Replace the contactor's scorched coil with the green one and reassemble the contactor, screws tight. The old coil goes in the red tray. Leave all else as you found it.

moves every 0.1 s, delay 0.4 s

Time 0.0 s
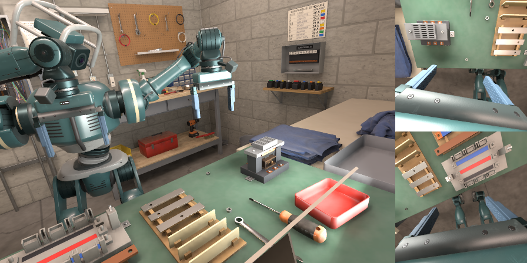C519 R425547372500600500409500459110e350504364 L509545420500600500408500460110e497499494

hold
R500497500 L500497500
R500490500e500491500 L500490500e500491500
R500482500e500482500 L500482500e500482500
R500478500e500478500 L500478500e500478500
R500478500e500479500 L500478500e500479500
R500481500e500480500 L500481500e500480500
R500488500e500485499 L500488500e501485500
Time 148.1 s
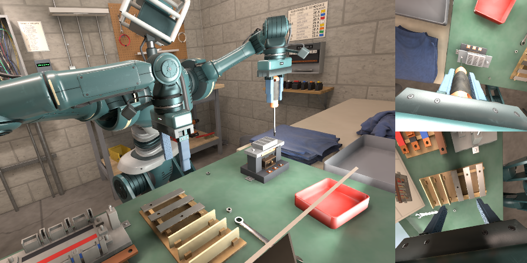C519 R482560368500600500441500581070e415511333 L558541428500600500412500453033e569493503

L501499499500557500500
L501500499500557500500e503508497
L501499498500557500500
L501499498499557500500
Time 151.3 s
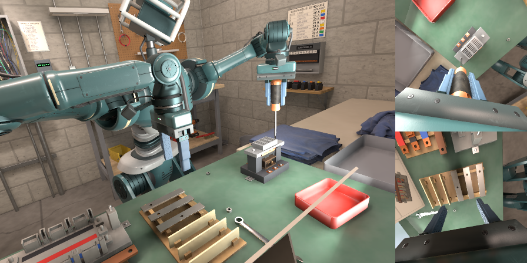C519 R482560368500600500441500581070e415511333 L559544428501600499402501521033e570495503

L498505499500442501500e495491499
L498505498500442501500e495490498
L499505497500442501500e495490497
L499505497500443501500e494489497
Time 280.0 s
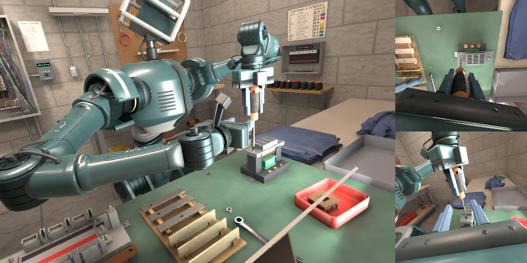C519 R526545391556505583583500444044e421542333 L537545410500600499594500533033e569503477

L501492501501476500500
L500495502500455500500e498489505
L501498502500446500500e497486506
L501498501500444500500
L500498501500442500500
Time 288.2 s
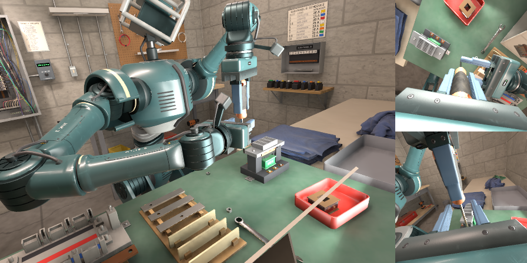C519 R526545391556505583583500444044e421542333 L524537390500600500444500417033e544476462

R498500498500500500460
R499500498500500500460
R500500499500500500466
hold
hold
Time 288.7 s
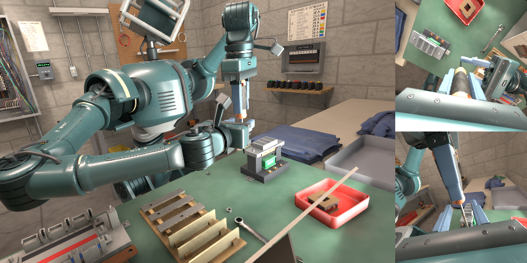C519 R526545391556505583583500444043e421542333 L524537390500600500444500417033e544476462

hold
R500500500501500501500
hold
L500500500499500499529
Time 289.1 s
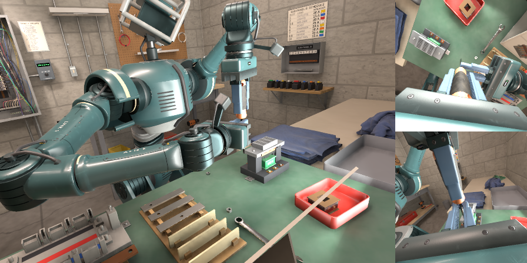C519 R526545391556505583583500444007e420542333 L524537390500600500444500417033e544476462

hold
L500500500
hold
hold
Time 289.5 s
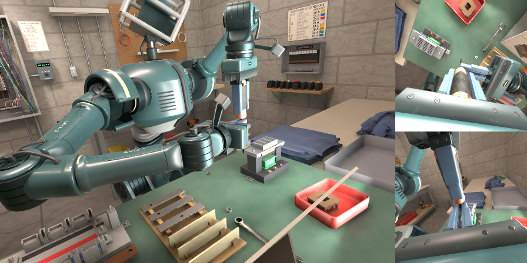C519 R526545391556505583583499444005e420542333 L524537390499600501444500417034e544476462

hold
L500498500
L500489500
L500478500
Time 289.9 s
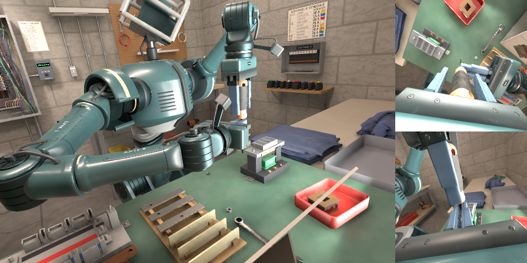C519 R526545391556505583583501444005e421542333 L524537390500600500444500417062e544476462

L500466500e490489503
L501459502e488487503
L505458508e493488508
L512463517e500490516
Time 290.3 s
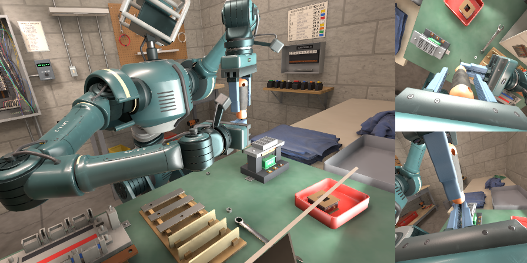C519 R526545391556505583583501444005e421542333 L524532390500600500444500417062e543475463

L522477532e513492531
L531491546e524495545
L535498552e526499552
R501500500499500499500 L535500552e523503552
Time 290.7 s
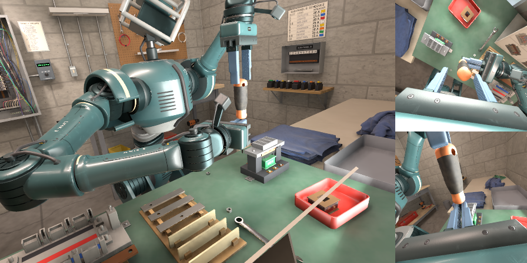C519 R526545391556505583583501444005e421542333 L526514394500600500444500417062e540469467

R501501499494499496500 L535501552e520507551
R502502498488498491500 L536501552e517511551
R503502496480496485500 L536500553e513514549
R504503494474495481500 L535500551e510516547
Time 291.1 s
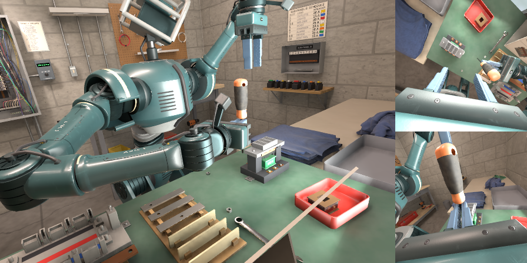C519 R526545391556506583583500444005e421542333 L540512415500600499444499417062e550469489

R505504493469493477500 L532500548e507516542
R505505493466491475500 L529500543e505516536
R505506492465489475500 L523501534e503513526
R506506491466486475500 L515501523
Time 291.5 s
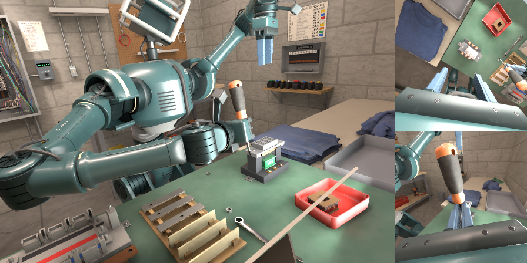C519 R527547389553518583582467454005e423541333 L556512439500600499444499417062e556475512

R505507491467483476500 L507500511501499500500
R505507491467481477500
R505507491468479478500 L500499499
R505508491468477479500e516493499
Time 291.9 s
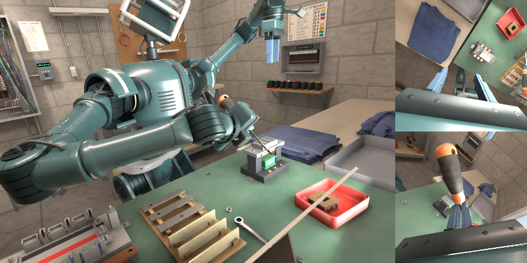C519 R530549386550539577563423498005e428538332 L566512454500600499444499417062e557481525

R505508491469475480500e515492499
R505508491470473481500 L500500500
R504509491471470483500
R504509490472469484500
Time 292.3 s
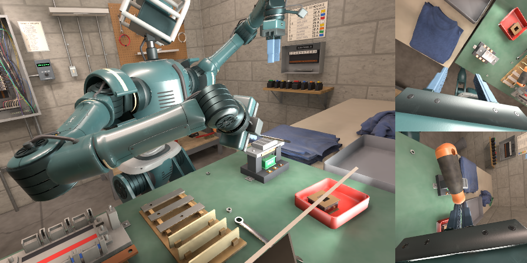C519 R532552382544559568525419553005e435536331 L566512455500600500445500417062e557481525

R505509490473468485500
R505509490473467486500
R504509491475464489500
R504510491477463491500
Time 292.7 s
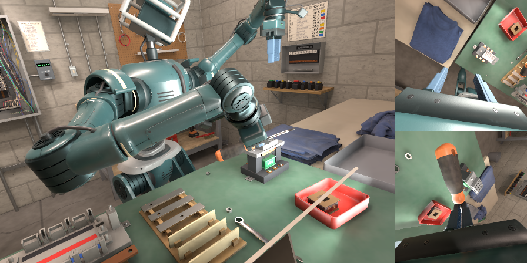C519 R534556377535576556474451583005e443534332 L566512455500600500445500417062e557481525

R504510490478462492500
R504510490478461494500
R504509490480461496500
R504509490482462497500e516489505
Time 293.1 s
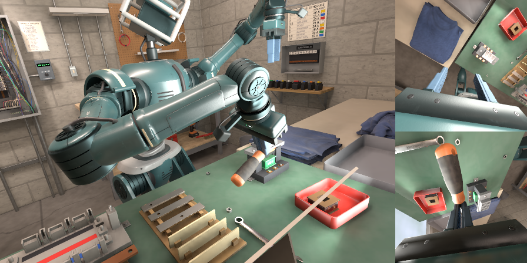C519 R536561373524588540425491566005e452532334 L566512455500600500445500417062e557481525

R503508491485466499500e514491505
R502506493488470500500
R502506494490473502500
R502506494492475503500
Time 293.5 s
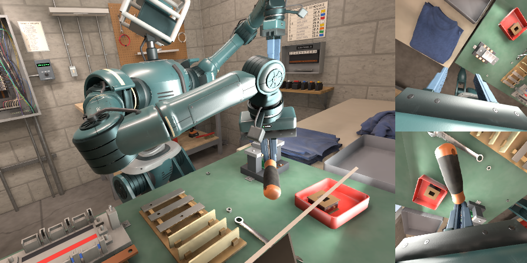C519 R538565369513597522401510512005e460529336 L566512455500600500445500417062e557481525

R503509494492476503500
R503515494492477502500
R502527496494482502500
R501538497496487501500
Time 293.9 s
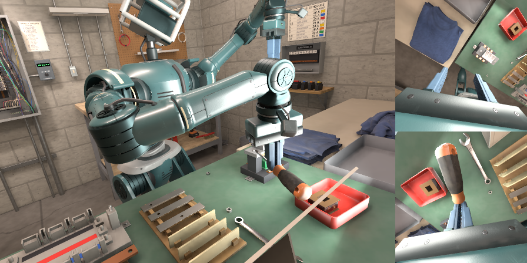C519 R539568366504599510406507468005e466527339 L566512455500600500445500417062e557481525

R501542498498493500500
R500540499
R500534500
R500526500
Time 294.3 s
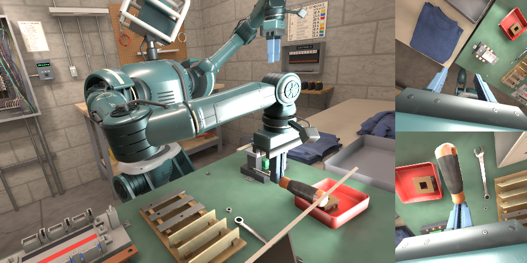C519 R540577364499600501417500444005e468529340 L566512455500600500445500417062e557481525

R500518500
R500513501
R500507500
R500502500
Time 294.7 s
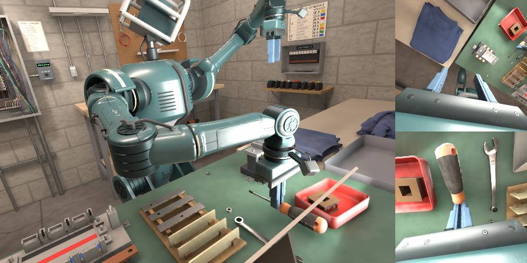C519 R540595363500600500420500441005e468538341 L566512455500600500445500417062e557481525

hold
hold
R500502500500500501529
hold
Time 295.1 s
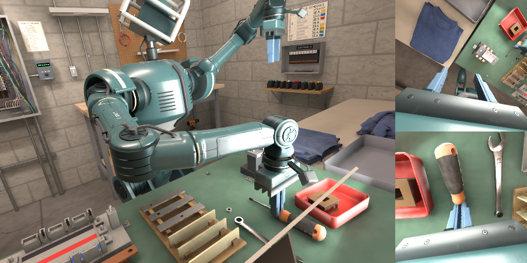C519 R540598364500600500420500441005e468539341 L566512455500600500445500417062e557481525

hold
hold
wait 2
R500494500
R500484500
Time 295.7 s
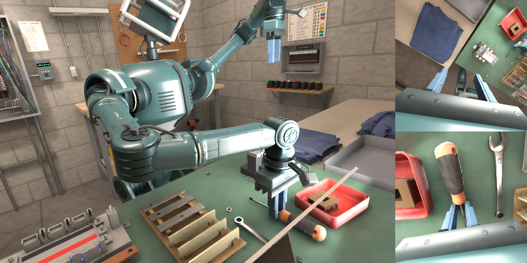C519 R540599364499600500420499441024e468539342 L566512455500600500445500417062e557481525

R500473500
R500464500
R500459500
R500456500
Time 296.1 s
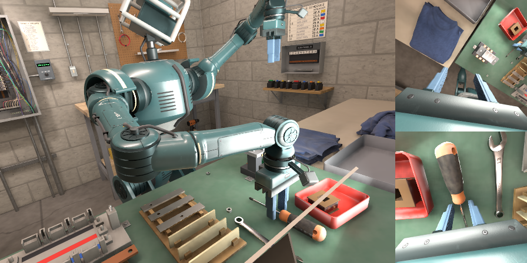C519 R540597364499600500420499441034e468538341 L566512455500600500445500417062e557481525

R500461500
R500469500
R500481500
R500492500
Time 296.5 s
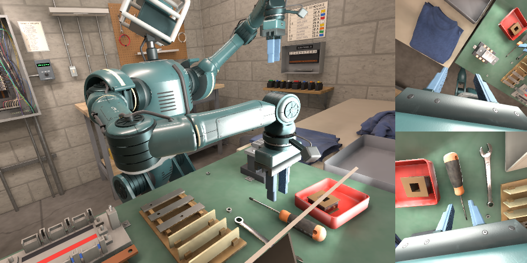C519 R540583364499600500419499441034e469532341 L566512455500600500445500417062e557481525

hold
R500500500
hold
hold
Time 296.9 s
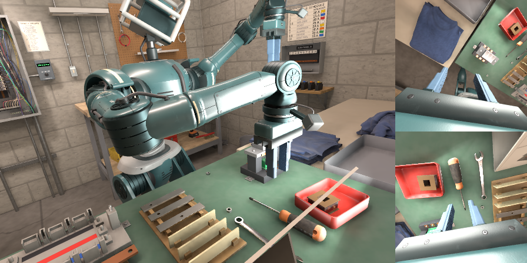C519 R540569364499600500419499441034e469525341 L566512455500600500445500417062e557481525

hold
hold
hold
hold
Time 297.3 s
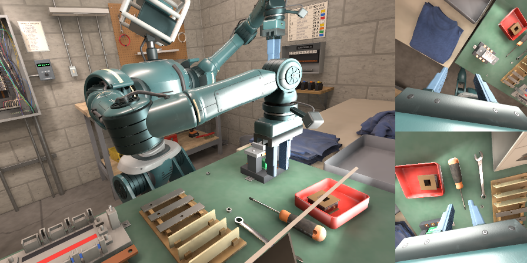C519 R540569364499600500419499441034e470525341 L566512455500600500445500417062e557481525

hold
hold
hold
hold
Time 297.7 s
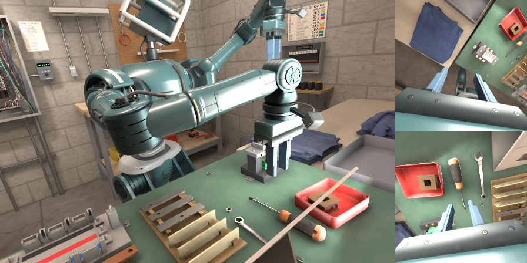C519 R540569364499600500419499441034e470525341 L566512455500600500445500417062e557481525

done
